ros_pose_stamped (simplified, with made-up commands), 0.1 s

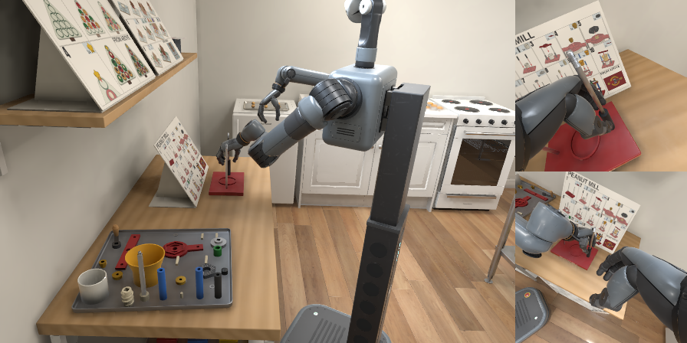R 514 -256 272, -32 13 -94, 83 51 -21, 40, tips 17 18 124, 26 75 125, 6 75 124, -15 75 121. L 630 -74 101, 20 -26 -95, -88 -48 -5, 34, tips 17 -22 124, 26 -72 124, 6 -72 125, -15 -72 121. Base. Camera -257 1271 739, 44 -81 -40, -87 -49 3
right_pose: {position: {x: 0.5139, y: -0.2557, z: 0.2721}, orientation: {x: -0.494, y: -0.852, z: 0.024, w: 0.173}}
right_gripper: {position: 0.0400}
right_thumb: {thumb_x: 0.0165, thumb_y: 0.0185, thumb_z: 0.1238}
right_index: {index_x: 0.0261, index_y: 0.0750, index_z: 0.1245}
right_middle: {middle_x: 0.0056, middle_y: 0.0748, middle_z: 0.1245}
right_ring: {ring_x: -0.0151, ring_y: 0.0752, ring_z: 0.1212}
left_pose: {position: {x: 0.6305, y: -0.0737, z: 0.1014}, orientation: {x: 0.846, y: -0.507, z: 0.152, w: 0.060}}
left_gripper: {position: 0.0342}
left_thumb: {thumb_x: 0.0170, thumb_y: -0.0217, thumb_z: 0.1236}
left_index: {index_x: 0.0259, index_y: -0.0724, index_z: 0.1245}
left_middle: {middle_x: 0.0056, middle_y: -0.0722, middle_z: 0.1247}
left_ring: {ring_x: -0.0148, ring_y: -0.0723, ring_z: 0.1212}
base: {forward: 0.0000, left: 0.0000, turn_left: 0.000}

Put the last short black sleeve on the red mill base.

right_pose: {position: {x: 0.5138, y: -0.2555, z: 0.2722}, orientation: {x: -0.494, y: -0.852, z: 0.024, w: 0.173}}
right_gripper: {position: 0.0399}
right_thumb: {thumb_x: 0.0166, thumb_y: 0.0182, thumb_z: 0.1239}
right_index: {index_x: 0.0260, index_y: 0.0755, index_z: 0.1247}
right_middle: {middle_x: 0.0056, middle_y: 0.0745, middle_z: 0.1242}
right_ring: {ring_x: -0.0155, ring_y: 0.0755, ring_z: 0.1212}
left_pose: {position: {x: 0.5954, y: -0.0552, z: 0.1102}, orientation: {x: 0.856, y: -0.492, z: 0.149, w: 0.059}}
left_gripper: {position: 0.0344}
left_thumb: {thumb_x: 0.0172, thumb_y: -0.0221, thumb_z: 0.1236}
left_index: {index_x: 0.0259, index_y: -0.0717, index_z: 0.1242}
left_middle: {middle_x: 0.0056, middle_y: -0.0723, middle_z: 0.1247}
left_ring: {ring_x: -0.0151, ring_y: -0.0724, ring_z: 0.1212}
